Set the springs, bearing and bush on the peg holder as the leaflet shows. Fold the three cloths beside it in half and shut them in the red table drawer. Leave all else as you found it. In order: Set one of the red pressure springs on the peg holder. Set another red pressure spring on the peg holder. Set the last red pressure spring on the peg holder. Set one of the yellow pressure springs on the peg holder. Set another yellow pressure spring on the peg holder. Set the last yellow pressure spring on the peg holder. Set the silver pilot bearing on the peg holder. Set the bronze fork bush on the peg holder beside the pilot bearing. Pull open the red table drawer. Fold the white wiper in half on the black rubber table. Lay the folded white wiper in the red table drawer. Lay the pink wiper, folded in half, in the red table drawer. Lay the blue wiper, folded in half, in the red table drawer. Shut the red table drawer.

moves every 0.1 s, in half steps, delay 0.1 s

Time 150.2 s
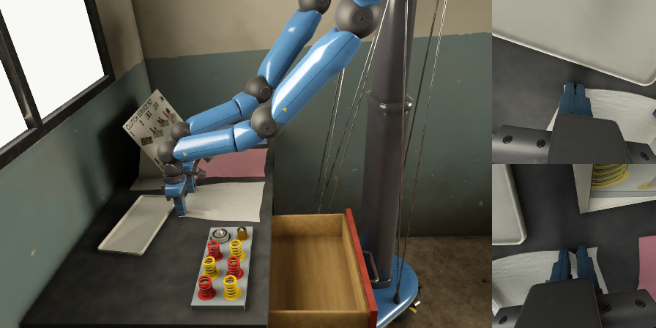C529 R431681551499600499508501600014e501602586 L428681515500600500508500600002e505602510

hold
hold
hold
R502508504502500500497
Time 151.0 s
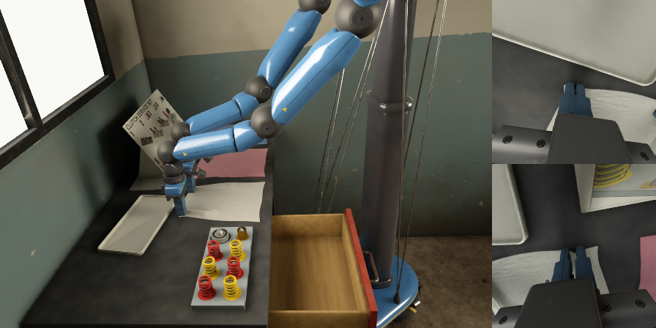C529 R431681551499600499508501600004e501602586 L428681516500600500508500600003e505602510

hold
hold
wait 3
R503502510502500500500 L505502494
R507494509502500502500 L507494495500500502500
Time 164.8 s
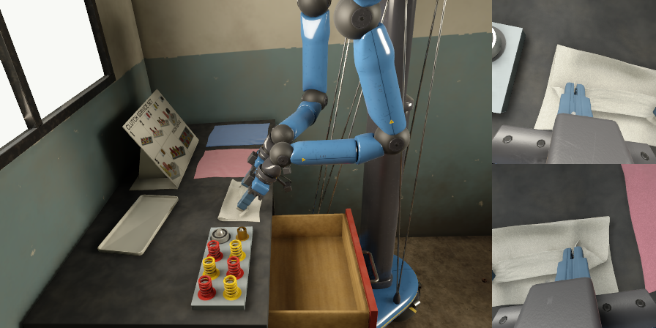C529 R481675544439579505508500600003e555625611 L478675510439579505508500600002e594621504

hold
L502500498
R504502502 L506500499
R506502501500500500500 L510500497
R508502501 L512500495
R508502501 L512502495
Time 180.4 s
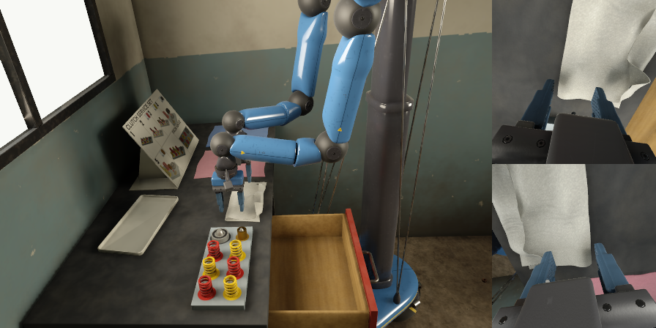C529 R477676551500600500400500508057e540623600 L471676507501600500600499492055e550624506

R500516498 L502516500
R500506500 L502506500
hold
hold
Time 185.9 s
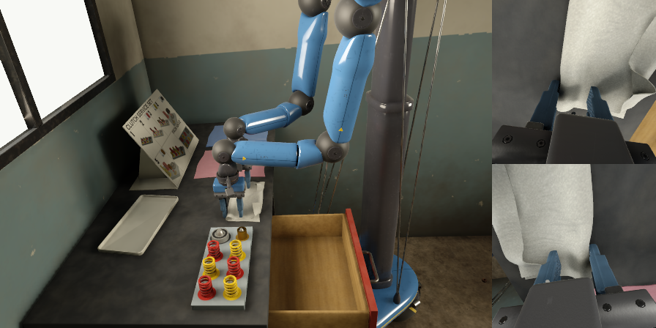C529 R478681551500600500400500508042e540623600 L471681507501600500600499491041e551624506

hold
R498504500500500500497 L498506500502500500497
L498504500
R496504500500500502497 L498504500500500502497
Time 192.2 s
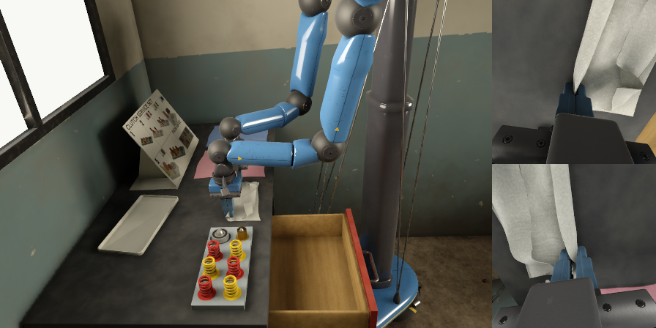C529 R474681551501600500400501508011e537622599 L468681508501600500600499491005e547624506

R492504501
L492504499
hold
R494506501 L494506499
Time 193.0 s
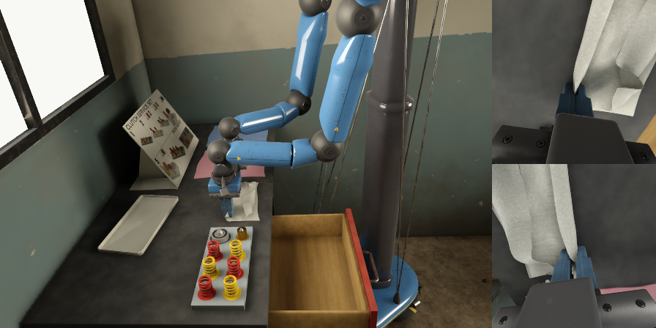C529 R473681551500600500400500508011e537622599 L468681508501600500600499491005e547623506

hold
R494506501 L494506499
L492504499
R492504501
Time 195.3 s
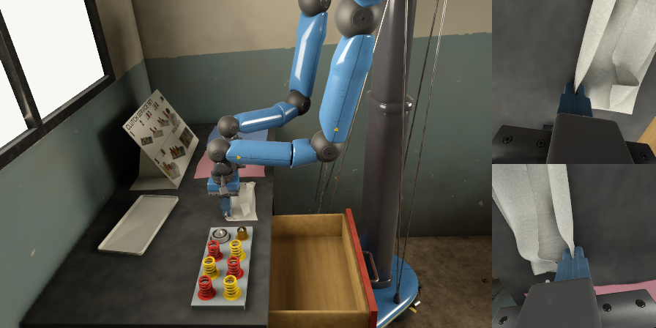C529 R472679551499600500400499508003e536622598 L467679508498600500600502491003e547624506

R508460499501500510500 L512458499501500508500
R514452499501500510500 L516452499501500510500
R518450500501500510500 L520450498501500510500
R518452500501500510500 L518450498501500510500
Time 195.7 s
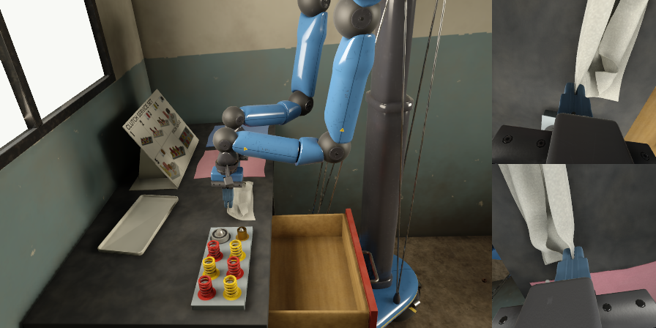C529 R474669551492600501401492508003e540623600 L469670508491600501599509491002e552624505

R516454497501500510500 L516452497501500508500
R516454499501500510500 L514454499501500508500
R516454499501500508500 L516454499501498510500
R514452499501500508500 L516452497499498510500
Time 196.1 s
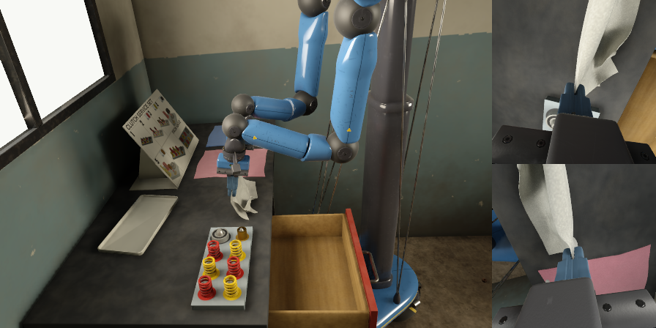C529 R478659551484599501402484508003e544624602 L473659507484599502598516491002e558625505

R514452497501500508500 L516450497499500508500
R514452499499500506500 L514450499501502506500
R512458499499500506500 L512458499502500504500
R508468499501500506500 L508468499500500504500
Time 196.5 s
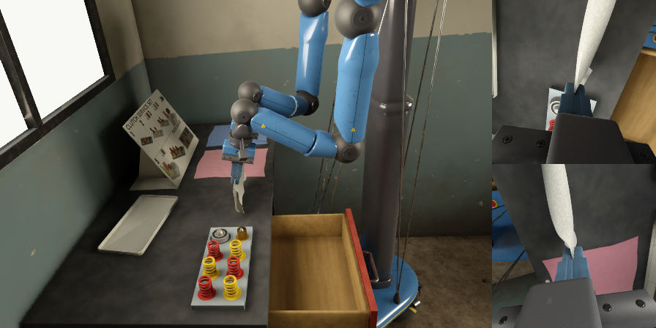C529 R481648550478598501403478508003e545624602 L476648507478598502597522491002e561625505

R506478499 L506478499500500504500
R504486500 L504486500
R502492500
R500498500 L500498500
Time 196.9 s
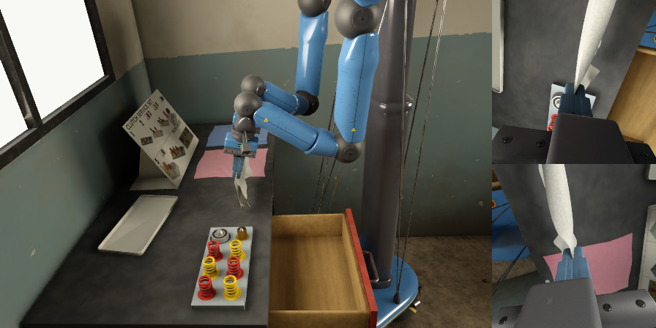C529 R482644550476597502403476508003e545624601 L478643507476597502597524492002e562625505

hold
hold
hold
hold
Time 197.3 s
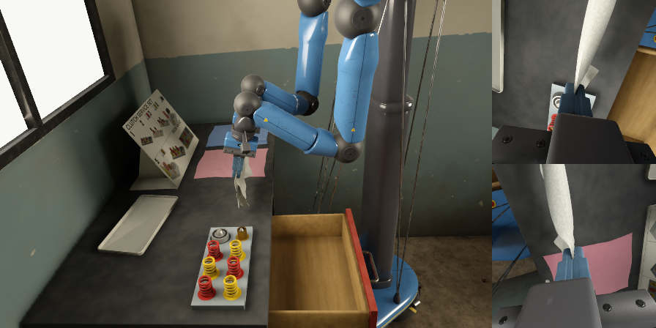C529 R482644550476597502403476508003e544624601 L478643507476597502597524492002e561625505

hold
hold
hold
hold
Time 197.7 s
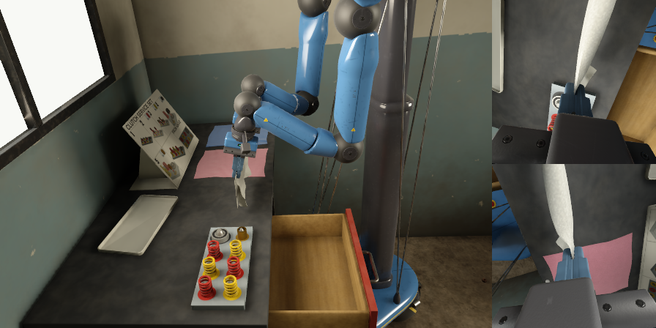C529 R482644550476597502403476508003e544624601 L478643507476597502597524492002e561625505

hold
hold
hold
hold
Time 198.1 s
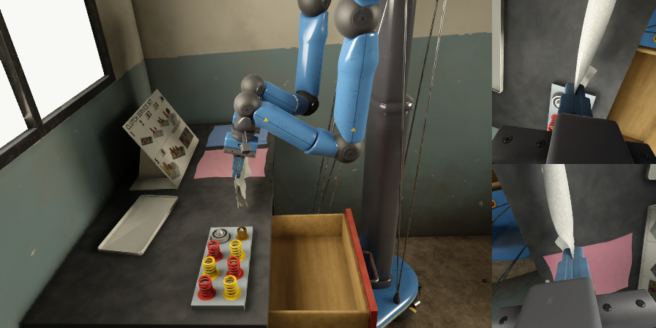C529 R482644550476597502403476508003e544624601 L478643507476597502597524492002e561625505

hold
hold
hold
hold
B495501499
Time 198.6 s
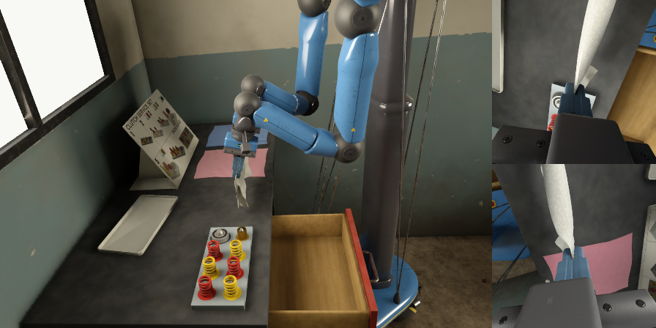C529 R482644550476597502403476508003e544624601 L478643507476597502597524492002e561625505

B484504495
R502498500500500502500 L502498500500500502500 B469508491
B457512487
B448514485
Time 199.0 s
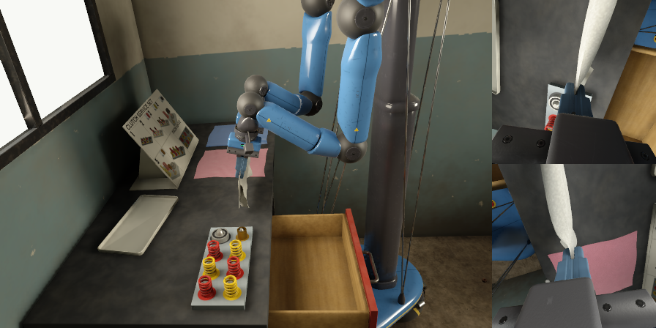C529 R487645551477597502403477509003e552624600 L482644508477597502597523490002e567625504

B444515485
L504498498 B446514485
B453513486
B463510488
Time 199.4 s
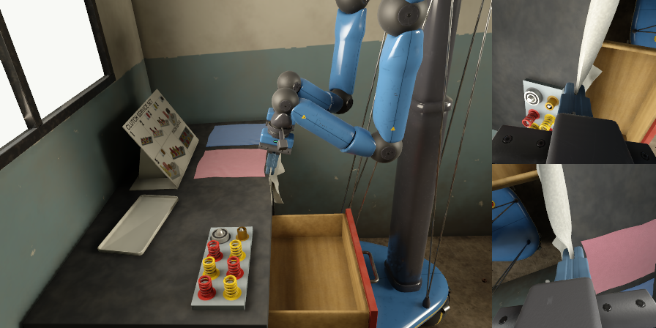C529 R514643550475597503404475514003e578624597 L507643507475597504596525486002e590625501

B475507492
B489503497
B498504499
B501509498
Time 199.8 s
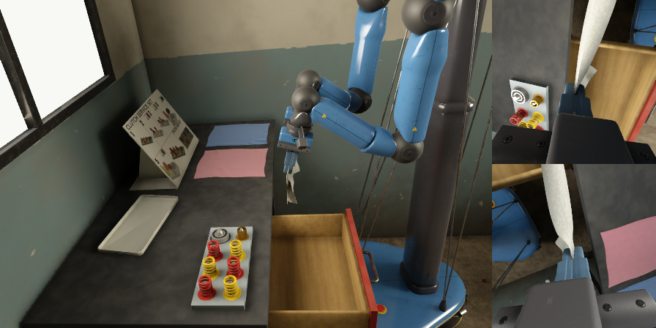C529 R526643549475597504404475516003e592624595 L518643507475597504595525483002e600625498

B500519497
B499527496
B498535494
B497541493
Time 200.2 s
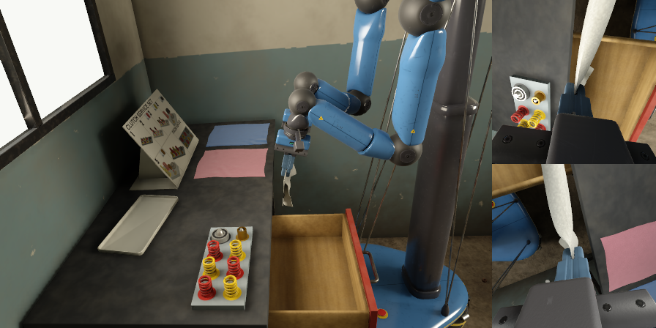C529 R524644544476597504404476517003e592624588 L515643502476597504595524482002e599625491

B497547493
B498550492
B499552491
B499552491
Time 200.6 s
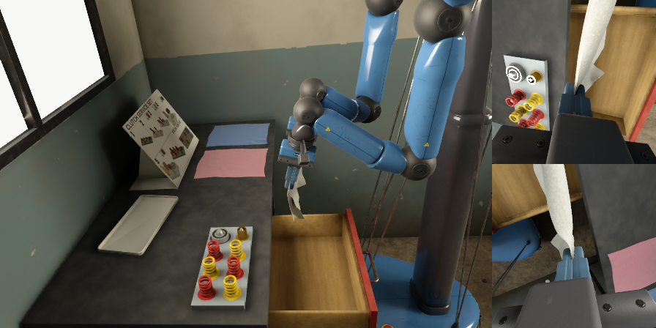C529 R526644525476597505405476519003e594624568 L516643483476597505595525480002e599625471

B498553491
B498552491
B498549492
B499544493
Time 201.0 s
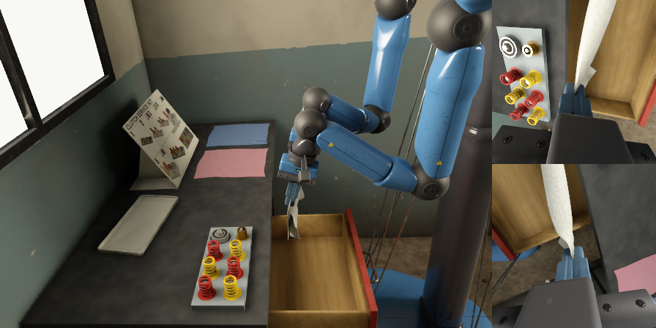C529 R525644504476597506405476522003e595624546 L515643462476597506594524478002e598625449

R500500502 B499539493
B499532494
B499525496
B499517497
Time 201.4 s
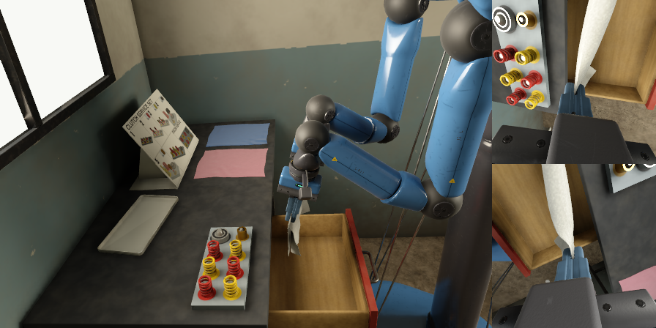C529 R525644488476597506406476524003e595624528 L513644446476597506594524476002e596625431

B500509498
hold
hold
hold
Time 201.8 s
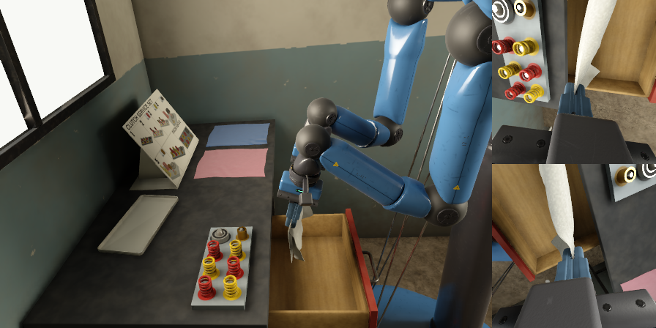C529 R525644484476597506406476524003e595624524 L513643442476597506594525475002e595625427

hold
hold
hold
hold
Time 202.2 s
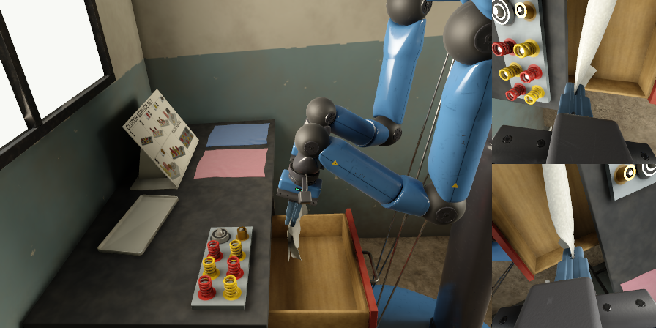C529 R525644485476597506406476524003e595624524 L513643443476597506594524475002e595625427

hold
hold
R504504502 L506504502
R510510499500498498500 L512508499500498498500
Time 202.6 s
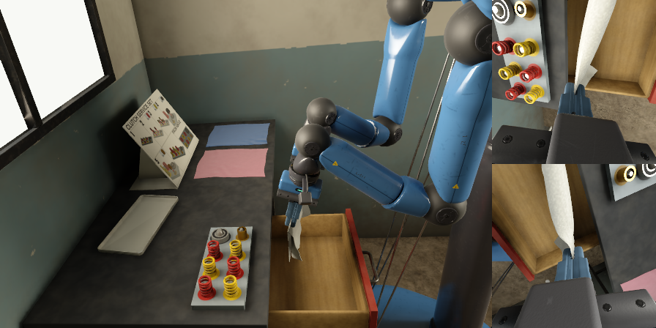C529 R525644485476597506406476524003e595624524 L513643443476597506594524475002e595625427

R516516499500496496500 L520514498500496496500
R520522502500494496500 L528520500500494496500
R526528502500492494500 L536526499500494496500
R530530502498492494500 L540530499500494494500
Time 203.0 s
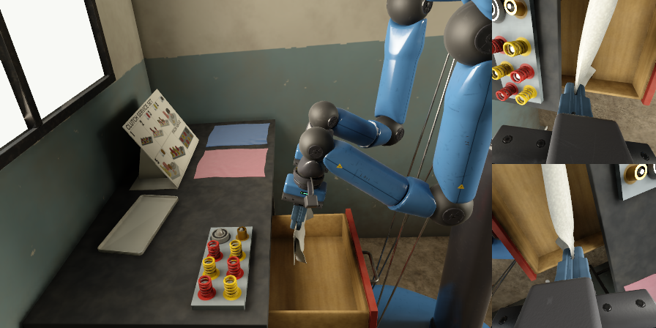C529 R528648485479598505405478522003e598624526 L517647443478598505595522478002e600625426

R530532504498492494500 L540530501498492494500
R530532502500492494500 L540530501498492494500
R530532502499492492500 L540532499500492494500
R528532502499492492500 L540532499500492494500
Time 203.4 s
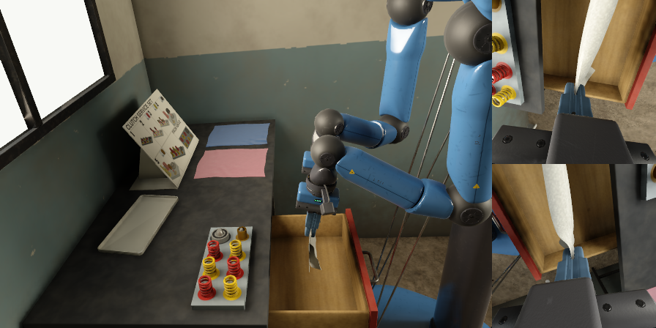C529 R535655485483598503403483516003e603625530 L526653443482598503597518483002e609625424

R526534502498492494500 L540532499499492492500
R528534502498492494500 L540532499499494492500
R526536500499494492500 L538534499500494494500
R524538500499496492500 L532536499500494494500
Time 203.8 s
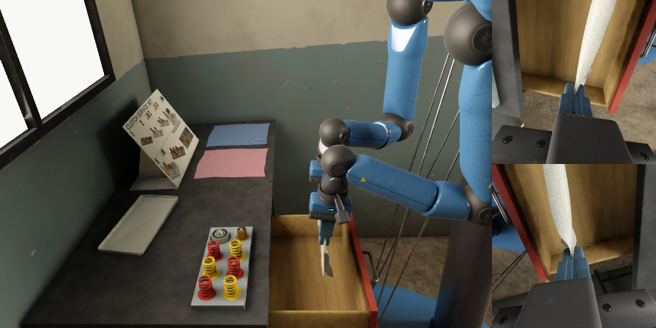C529 R541662485488599501401488510003e608625533 L535661442488599502599513489002e617623421

R518538501499498492500 L528540498499496492500
R518538501499500492500 L524542498499498492500
R516540499499500492500 L522544498499500490500
R516538499499500492500 L518544499499500490500
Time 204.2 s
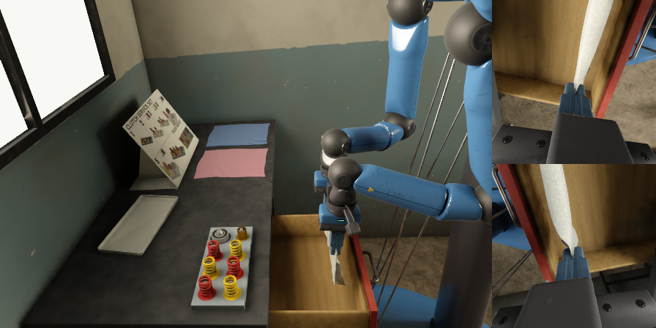C529 R545671485494600501401494508003e610625535 L541670442493600501599507492002e621622419

R514534499500500494500 L516538499499500492500
R512526499500500496500 L512530499500500494500
R508518499500500496500 L510522499
R504512500 L506514500500500498500
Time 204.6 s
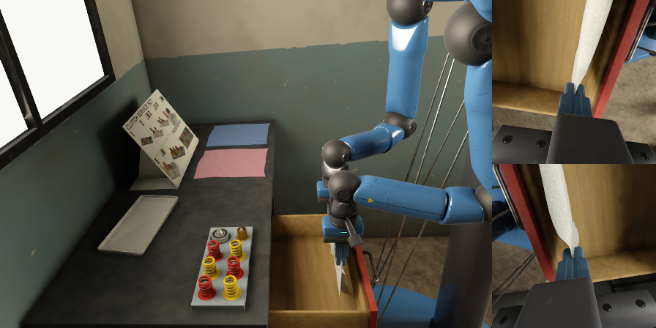C529 R548678485498600500400498508003e611625536 L545678442499600500600501492002e622622419

hold
R500500500
hold
hold
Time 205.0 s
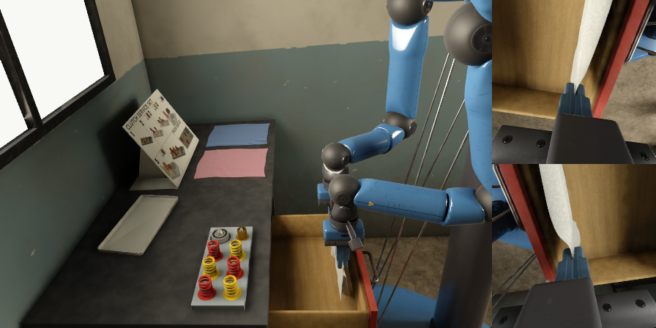C529 R549680485500600500400500508003e611625536 L545680442500600500600500492002e622622419

hold
hold
L502500502
R500498502
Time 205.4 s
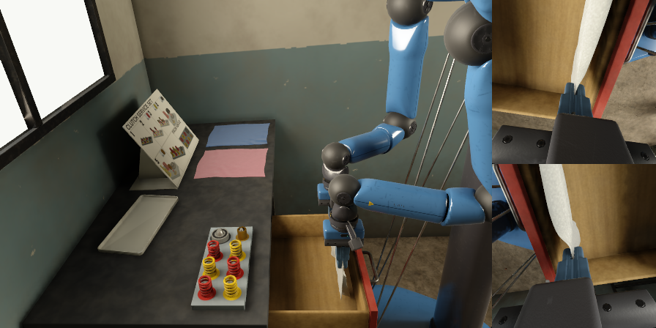C529 R549680485500600500400500508003e611625536 L545680442500600500600500492002e622622419

hold
hold
hold
R500500500
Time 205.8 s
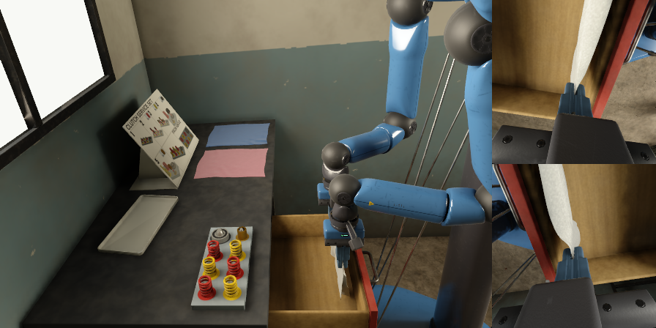C529 R549680485500600500400500508003e611625536 L546680442500600500600500492002e622622419

hold
R500504500 L500504500
R500508500 L498510500
R498514500 L498514500
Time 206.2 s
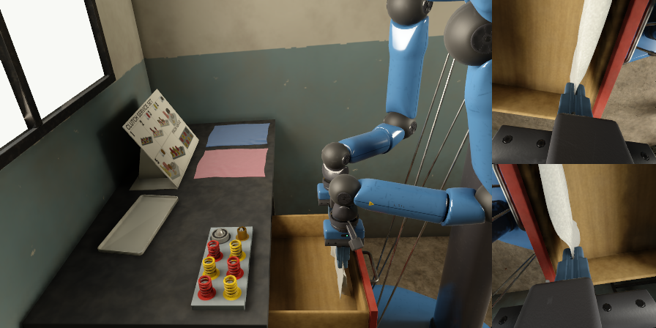C529 R549680485500600500400500508003e611625536 L546680442500600500600500492002e622622419

R498520502 L498518500
R496526502 L496524500
R496528502 L494528502
R492526501 L490528503
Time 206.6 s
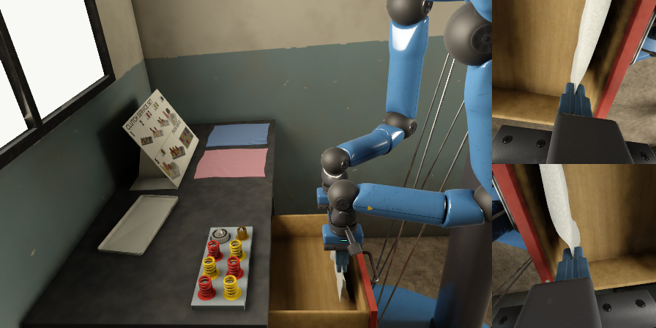C529 R548685486500600500400500508003e611625536 L545685442500600500600500492002e622622419

R488526501500500498500 L488524501
R484524501 L484522501500500498500
R482520501 L480520502
R478518502 L476520502500500498500
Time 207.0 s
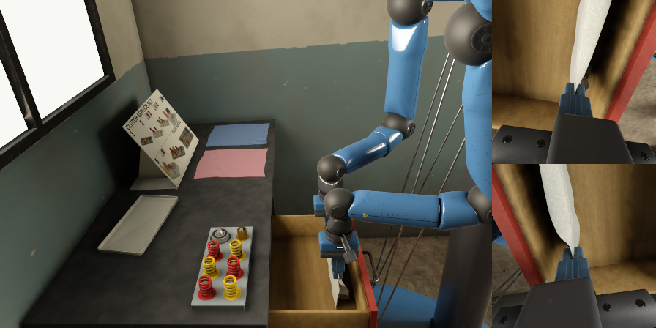C529 R546691486501600500400501508003e609625534 L542691443500600500600500492002e618623420

R476518502498500498500 L478520502
R478520502 L478518502
R478520502500500498500 L478518502500500498500
R478518504 L476518502
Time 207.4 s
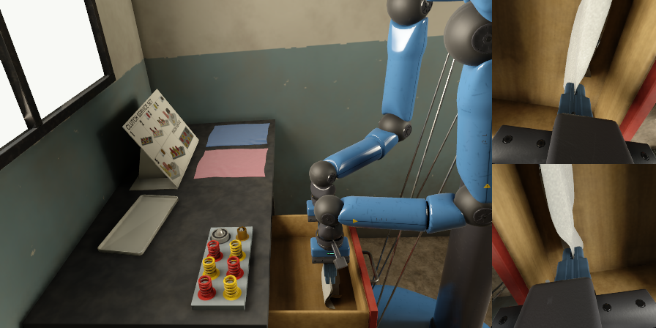C529 R541695486502600499400502508003e605625532 L537695443501600500600499492002e613624422

R476518502 L476518502500500498500
R476518502500500498500 L478518502
R478520502 L478518502
R478520502 L478518502500500498500
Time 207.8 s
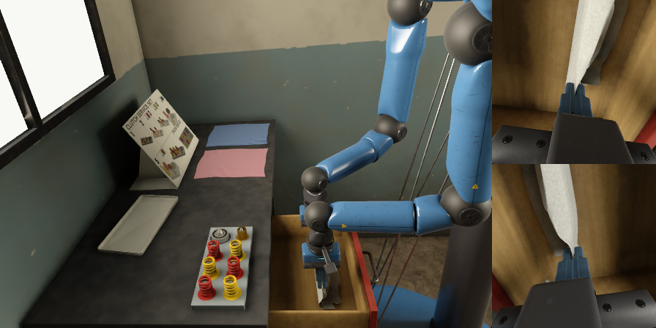C529 R536699487503600499400503508003e600625529 L532699443503600500600497491002e606625424

R478518502500500498500 L478520502
R478518502 L478520502500500498500
R478520502500500498500 L478520502
R478520502 L478520502500500498500
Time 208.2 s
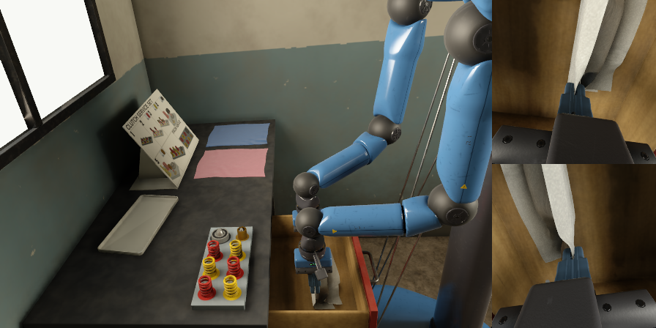C529 R531704487504600499400504508003e595624526 L527704444504600500600496491002e600625426

R478518502500500498500 L478518502
R478518502 L478518502500500498500
R478518502500500498500 L480518502
R482518503 L482516501500500498500
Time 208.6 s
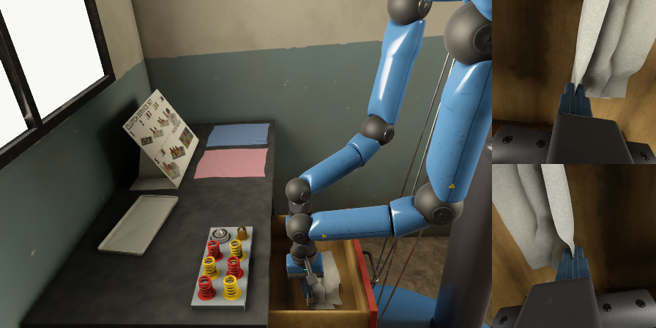C529 R526708487506600499400506508003e589623523 L522708444506600500599494491002e593625427

R486512501 L486514501
R490508501 L488508501
R494506500 L494504500
R498502500500500498500
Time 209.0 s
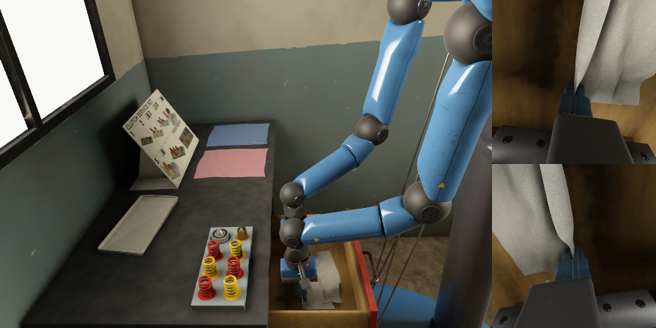C529 R522712488506600499401506508003e584621522 L519712445507600500599493491002e588625428

L500500500
hold
hold
R504494500 L504494500
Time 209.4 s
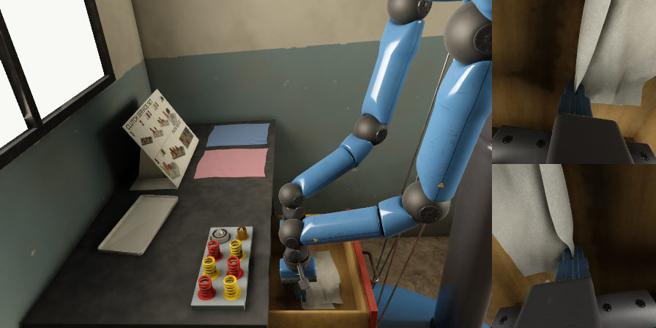C529 R522712488507600499401507508003e583621521 L518712445506600500599494491002e588625429

R508488499500500502500 L508488499
R514480499 L514482499
R520474498500500502500 L520474498500500502500
R524468498500500504500 L524468498500500504500
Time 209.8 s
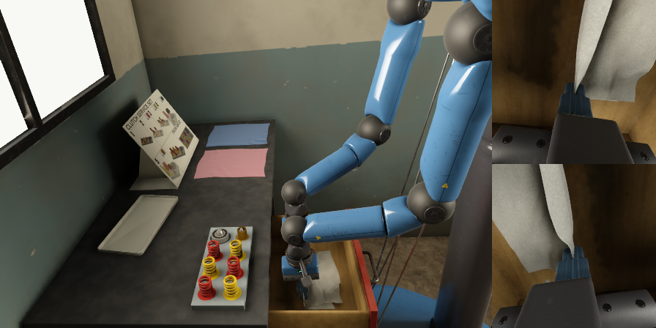C529 R524709488506600499401506508003e587622523 L521709444506600500599494491002e590625428

R526466498500500504500 L526464498498500504500
R528464498500500504500 L528462498500500504500
R528462498502500504500 L528464498500500504500
R528464500502500504500 L528466498500498504500
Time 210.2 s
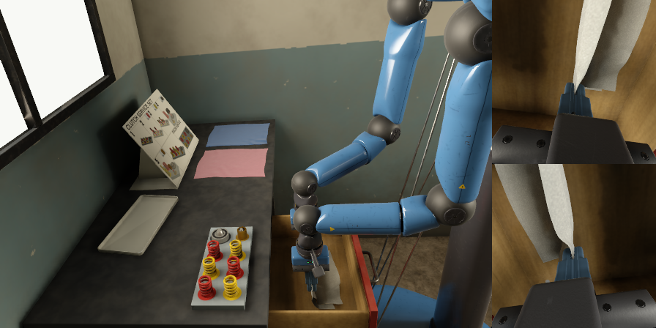C529 R530701487502600500400502508003e595624526 L526701444502600500600498491002e600625426

R530466498500500504500 L530466498500498504500
R534468497 L534468497
R536470497 L536470497
R538472497 L536472497
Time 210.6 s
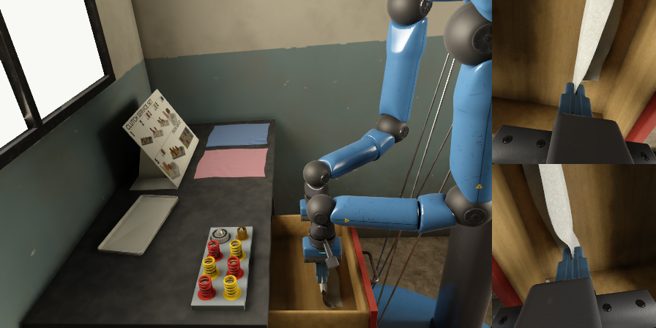C529 R537693487499600500400499508003e603625530 L533693443500600500600500492002e609625423

R538474497 L538474497
R538474497 L538474497
R538474497 L538474497
R534478497 L532478497
